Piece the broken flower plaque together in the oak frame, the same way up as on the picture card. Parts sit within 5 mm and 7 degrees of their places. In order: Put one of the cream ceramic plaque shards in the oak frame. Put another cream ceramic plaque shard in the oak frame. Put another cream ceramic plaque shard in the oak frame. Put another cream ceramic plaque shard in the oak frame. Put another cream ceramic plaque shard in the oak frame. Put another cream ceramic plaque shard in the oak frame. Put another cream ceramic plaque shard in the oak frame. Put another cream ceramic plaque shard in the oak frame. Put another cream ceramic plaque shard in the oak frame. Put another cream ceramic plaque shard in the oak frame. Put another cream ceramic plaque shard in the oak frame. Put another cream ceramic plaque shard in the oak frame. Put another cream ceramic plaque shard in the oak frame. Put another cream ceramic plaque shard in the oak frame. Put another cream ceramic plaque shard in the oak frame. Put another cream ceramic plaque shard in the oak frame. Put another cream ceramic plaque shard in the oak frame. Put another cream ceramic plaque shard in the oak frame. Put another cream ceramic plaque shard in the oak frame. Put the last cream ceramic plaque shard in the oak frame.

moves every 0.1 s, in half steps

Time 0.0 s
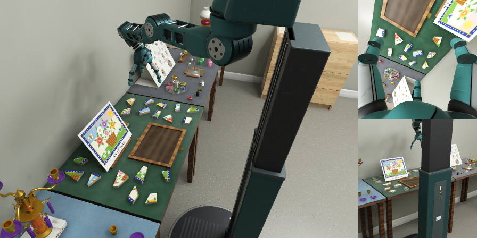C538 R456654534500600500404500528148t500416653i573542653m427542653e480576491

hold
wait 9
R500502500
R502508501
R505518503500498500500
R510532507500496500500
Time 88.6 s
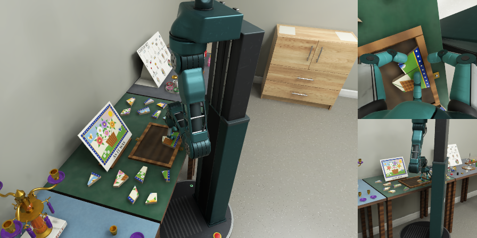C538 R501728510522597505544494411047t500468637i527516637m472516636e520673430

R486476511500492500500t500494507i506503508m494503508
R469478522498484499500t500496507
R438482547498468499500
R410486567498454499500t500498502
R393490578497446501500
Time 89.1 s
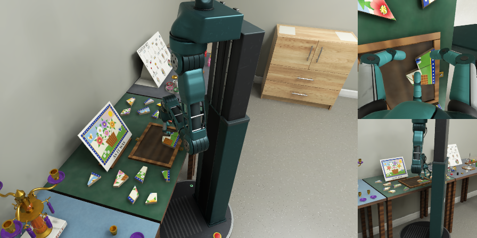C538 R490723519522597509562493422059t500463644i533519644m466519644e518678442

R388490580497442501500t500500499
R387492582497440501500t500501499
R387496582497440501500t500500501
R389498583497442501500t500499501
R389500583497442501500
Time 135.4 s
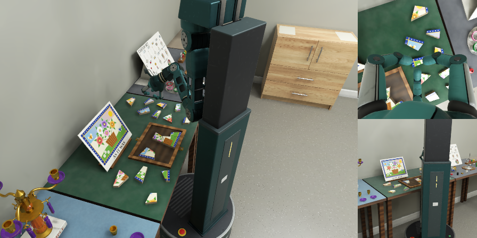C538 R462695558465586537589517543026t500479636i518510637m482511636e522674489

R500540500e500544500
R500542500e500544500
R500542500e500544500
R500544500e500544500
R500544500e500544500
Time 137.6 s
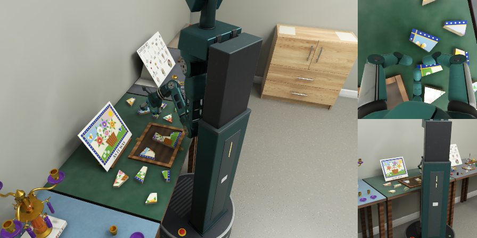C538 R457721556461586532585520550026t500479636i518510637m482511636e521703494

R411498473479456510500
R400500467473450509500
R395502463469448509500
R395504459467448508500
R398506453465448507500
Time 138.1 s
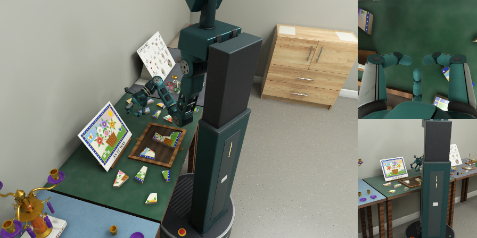C538 R429721545450586488553542574026t500479636i518510637m482511636e507702514

R402508446464448504500
R408510438462452503500
R418512432462456501500
R431512423465460498500
R445512418468464497500
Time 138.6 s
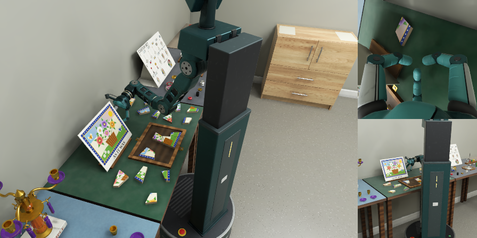C538 R408723527463574444522566572026t500479636i518510637m482511636e486693528

R454514418473472495500
R459514421478480495500
R460512424486490497500
R459508426494496499500
R462506429
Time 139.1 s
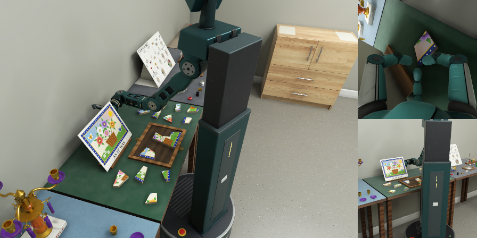C538 R398726506473566430515575565026t500479636i518510637m482511636e473686527

R464502433
R472502436
R476502441
R481502445
R484500452
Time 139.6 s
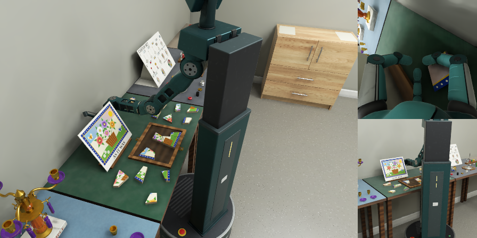C538 R391726491473566430515575565026t500479636i518510637m482511636e470687520

R489500461
R492500471
R497500483
R499500493
hold
hold
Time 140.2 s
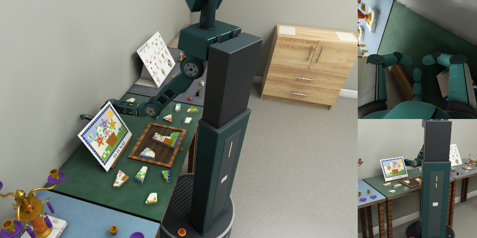C538 R390726485473566430515575565026t500479636i518510637m482511636e469687517

hold
R502504501
R502508501
R502514501
R499516502
R499516502
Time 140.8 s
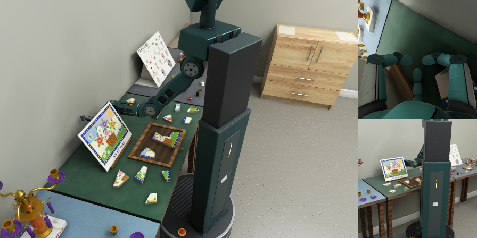C538 R390728486473566430515575565026t500479636i518510637m482511636e469687517

R499512502
R501506507
R503502513
R505500521
R505498525
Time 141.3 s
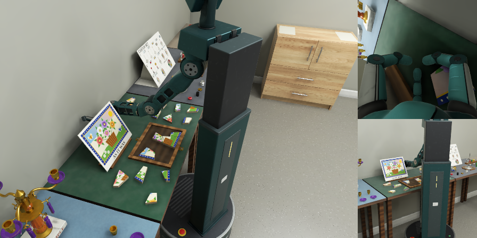C538 R390730488473566430515575565026t500479636i518510637m482511636e468686518

R508500529
R508500533
R512500535
R513500540
R516502544
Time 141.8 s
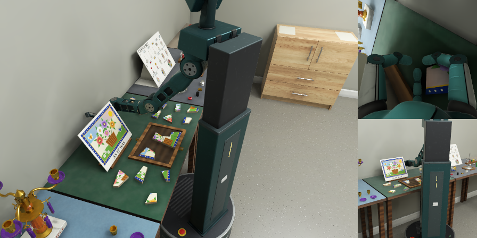C538 R393730497473566430515575565026t500479636i518510637m482511636e469685523

R519500547
R523500547
R526500547
R527500545
R528500546i501501500
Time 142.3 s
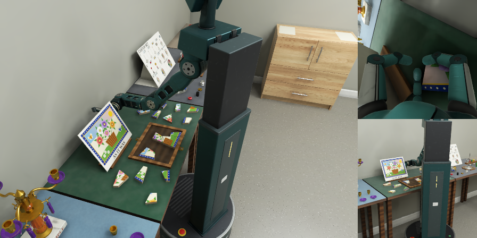C538 R398730507473566430515575565026t500479636i518510637m482511636e471685528

R530500542
R529500539
R528500534
R528500530
R524502523
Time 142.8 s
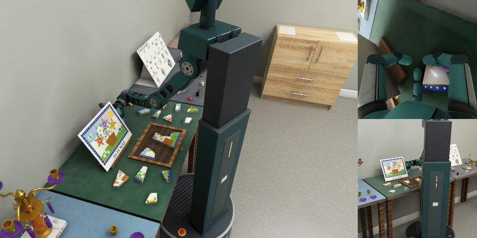C538 R406730518473566430515575565027t500479636i519511637m482511636e475686532

R521502520
R515500514i499500499
R511498510
R504494504
R501488498t500497500i502501500m497502500
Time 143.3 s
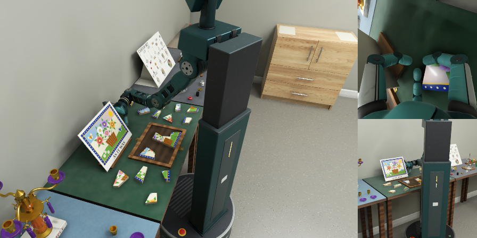C538 R409730521473566430515575565026t500479636i519511636m482511636e477686533

R498474495t500491500i507504500m492504500
R500464496t500490501i509505501m491505500
R501474498t500493500
R500490500
hold
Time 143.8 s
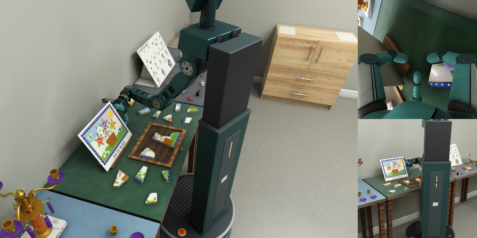C538 R409724521473566430515575565046t500469636i527516637m473516637e478688532

hold
hold
R500488500t500499500
R502478501t500498503i503502504m497502504
R504478506500502500500t500494508i507504510m493504510
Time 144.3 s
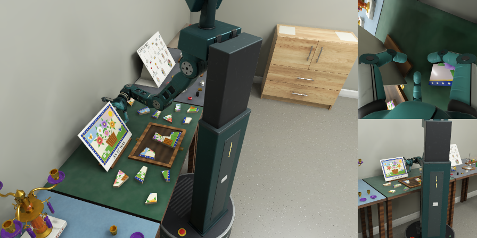C538 R409722521473566430515575565051t500467638i529517639m471517639e479688532

R507486517500508500500t500489515i510506515m490506515
R513494531503514499500
R519498543504520500500
R521500547504522500500t500498502
R520502541503520499500
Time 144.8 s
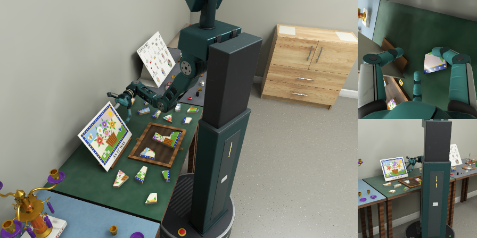C538 R413721529464568436524573564072t500457652i539522652m462522652e485691532

R513502531503514499500
R508500520503508499500
R503500508500504500500
R501500503
R500500500
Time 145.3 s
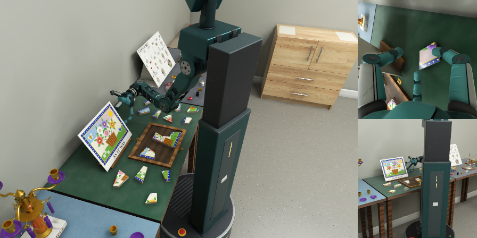C538 R415721534460569439529572563072t500456652i538522652m462522652e488692532

hold
hold
R500492500e500492500
R500480500e500480500
R500464500e500466500
R500452500e500458500
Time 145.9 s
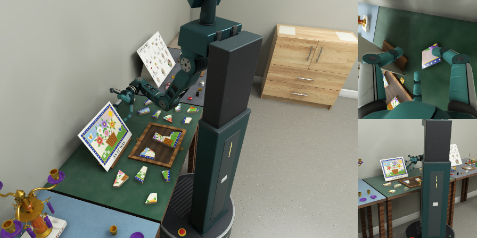C538 R414715534460569439529572563072t500456652i538522652m462522652e488689532

R500444500e500456500
R500450500e500456500
R500456500e501456498
R500460500e501456498
R500458500e501456498
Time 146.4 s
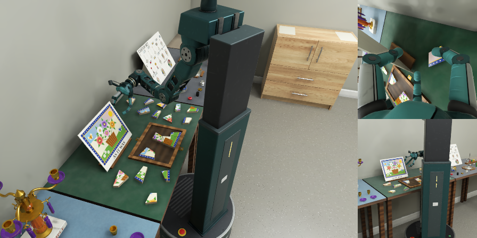C538 R414703534460569439529572563072t500456652i538522652m462522652e488677532

R500456500e500456500
R500458500e500456500
R500456500e500456500
R500456500e501456498
R500458500e501456498
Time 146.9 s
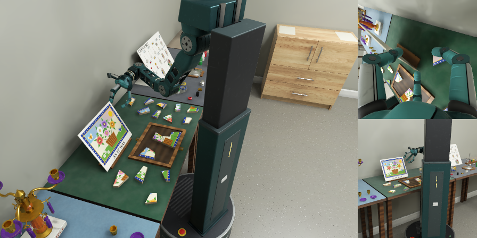C538 R414692534460569439529572563072t500456652i538522652m462522652e488666532

R500466500e501456498
R500480500e500466500
hold
hold
hold
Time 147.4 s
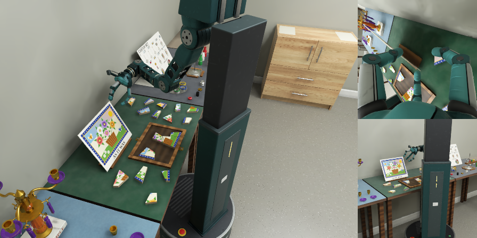C538 R415688534460569439529572563072t500456652i538522652m462522652e488660532

hold
hold
R496504504507496495500
R490512511513490488500
R481530520526480480500
R477550524538472470500
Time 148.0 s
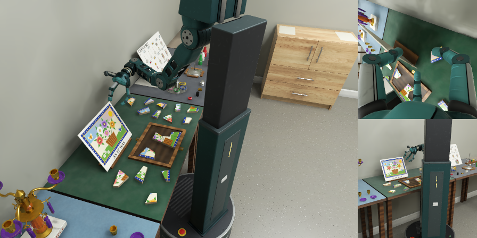C538 R413690535466574442529567568072t500456652i538522652m462522652e482656535

R478562516548470466500
R486568502554472464500
R496574485557476466500
R505580478557480466500
R513582478555486472500
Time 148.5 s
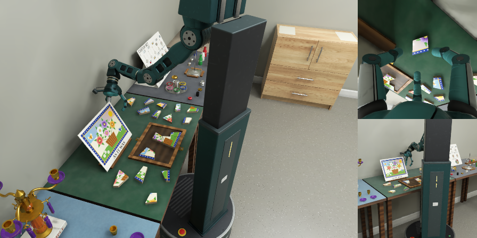C538 R411711537506598481522517596072t500456652i538522652m462522652e468649531

R518576482547490477500
R516558490532494485500
R513534497518496491500
R505514503
R502506501503500499500
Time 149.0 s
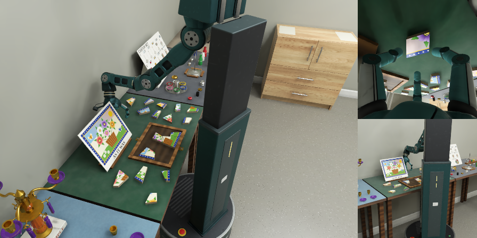C538 R415723535519598507517490598072t500456652i538522652m462522652e466650523

R500500500
hold
hold
R500508500
R500518500
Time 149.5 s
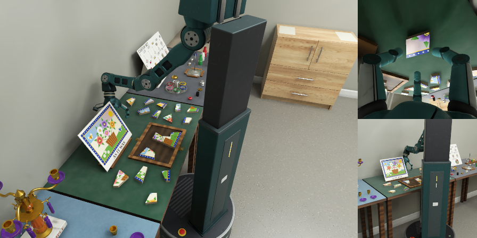C538 R415724535520598508517489598072t500456652i538522652m462522652e466650523

R501528503498502499500
R499530502
R500524500
R500514500
hold
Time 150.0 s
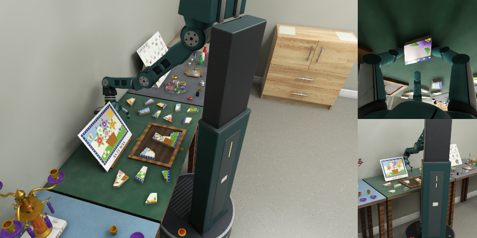C538 R415730535520598507518490598072t500456652i538522652m462522652e463648524

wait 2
Rt500505494i496498494m504498494
Rt500504499i495497499m505497499
Rt500501498i499499498m501499498
Rt500501500i498499500m502499500
Rt500507498i491495497m508495497
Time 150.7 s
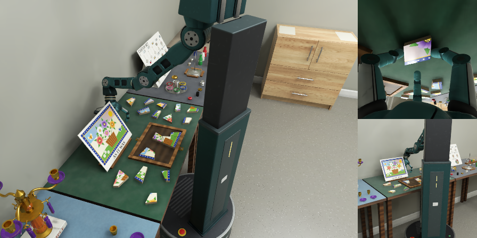C538 R415730535520598507518490598065t500459650i535520650m465520650e463648524

Rt500513497i484491495m515491495
Rt500513496i484491494m515492494
Rm509495496
Rt500512496
hold
Rm500500501
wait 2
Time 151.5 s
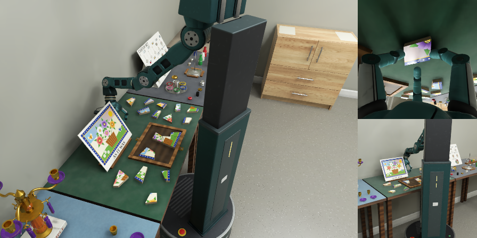C538 R415730535520598507518490598049t500461649i533519649m481511644e463648524

R498480499
R500462504
R509460527
R518470549
R512484542
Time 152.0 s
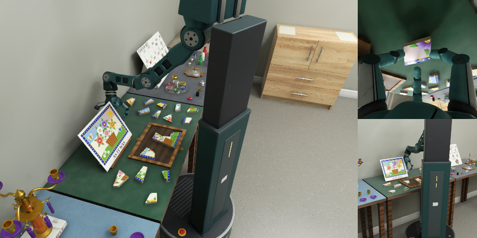C538 R417723540520598507518490598049t500461649i533519649m481511645e466650526

R504494518
hold
hold
hold
hold
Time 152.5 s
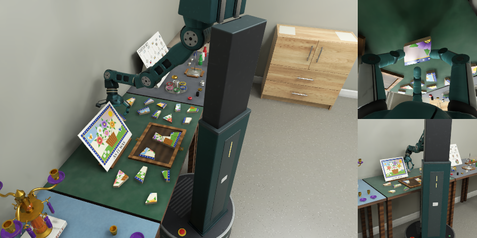C538 R417723542520598507518490598049t500461649i533519649m481511645e466649527

R499496502
R499486502e503488499
R500470500e503472499
R501456498e503460499
R501446498e504458497
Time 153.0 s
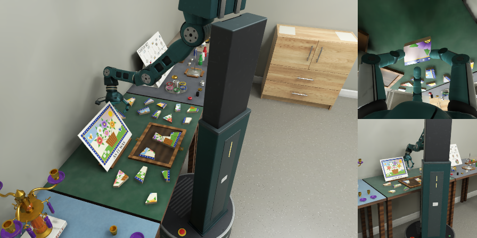C538 R417717543520598507518490598049t500461649i533519649m481511645e466645527

R500448500e503458499
R500456500e501458498
R500460500e500458500
R500458500e500458500
R500456500e503458499
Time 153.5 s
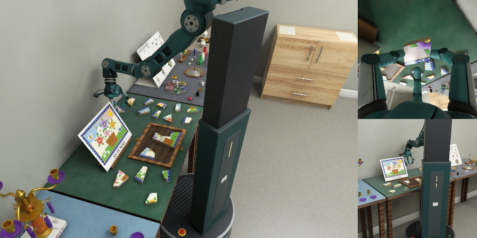C538 R417705542520598507518490598049t500461649i533519649m481511645e467634527

R500458500e502458501
R502460501e500460500
R500460500e500460500
R500460500e500460500
R500468500e500458500
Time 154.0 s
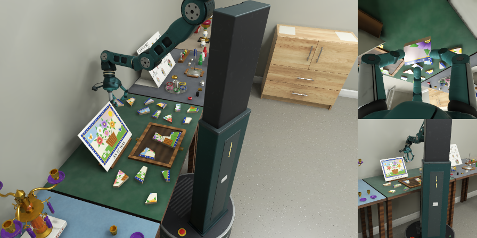C538 R417695542520598507518490598049t500461649i533519649m481511645e467624527

R500482500e497466501
hold
hold
hold
hold
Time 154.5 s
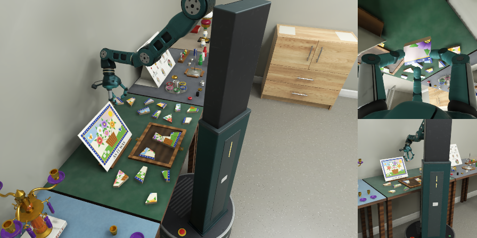C538 R417693542520598507518490598049t500461649i533519649m481511645e466619527

R504498497502494505500
R510498494504486509500
R526500484508468515500
R537504476514450521500
R549508469520436526500
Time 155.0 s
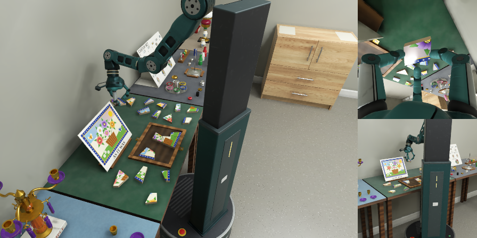C538 R421693540507599515498485599049t500461649i533519649m481511645e476628520

R550510467525430526500
R554516464524426519500
R553522466524426510500
R553530466524424501500
R551536465523424494500
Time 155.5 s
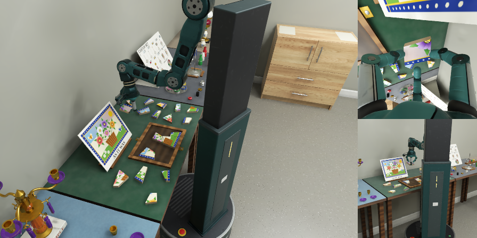C538 R434698532478593530444463574049t500461649i533519649m481511645e499639507

R552540464522424488500
R554544464519424485500
R553548466513424478500
R550550467509424473500
R548552468505426471500
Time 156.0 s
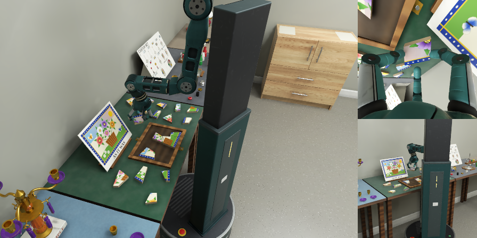C538 R447709523473593526407468516049t500461649i533519649m481511645e511641502

R547554470504426470500
R543550472500432473500
R538544474498440477500
R528534480497458483500
R519522489499474488500
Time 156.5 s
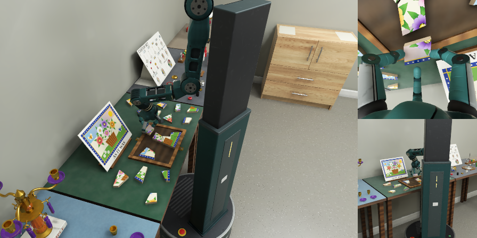C538 R458722516482597514408488463049t500461649i533519649m481511645e514641501

R506510496498488495500
hold
R500500500
hold
hold
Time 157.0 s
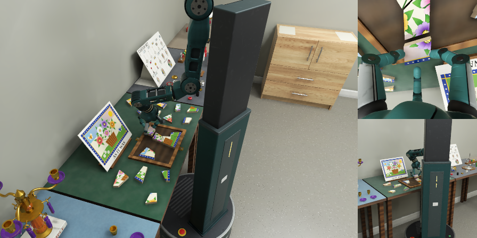C538 R459723515484598512410490458049t500461649i533519649m481511645e514641501

R500504500
R500508500
R500512500
R500514500
R503516499
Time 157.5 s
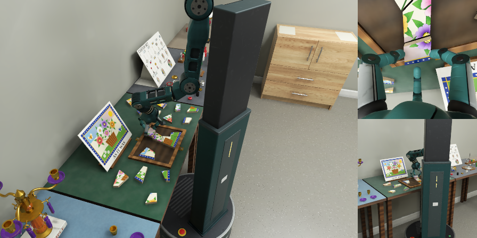C538 R459726515484598512410490458049t500461649i533519649m481511645e513641501

R504514497502500501500
R504512497
R501508498i487491496
R500504500
R500502500t500509497i490493497
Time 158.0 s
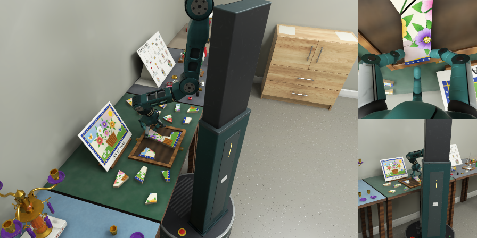C538 R459728515483598513410490458049t500461649i533519649m481511645e512641501

R500500500t500503499i496498499
R500496500t500499501i500500501
R500494500t500499502i501500502m499501500
R500494500t500499503i501501503m498501500
R500496500t500498502i501501502m497502499
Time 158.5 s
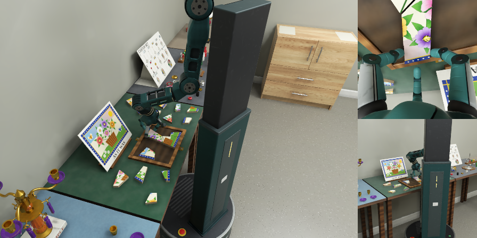C538 R459727515483598513410490458054t500459651i535520652m479512645e512641501

Rt500494502i505503502m495503498
Rt500493501i506503501m494504495
Rm492504494
Rt500499500i502501500m490506501
Rt500502500i499499500m489506510
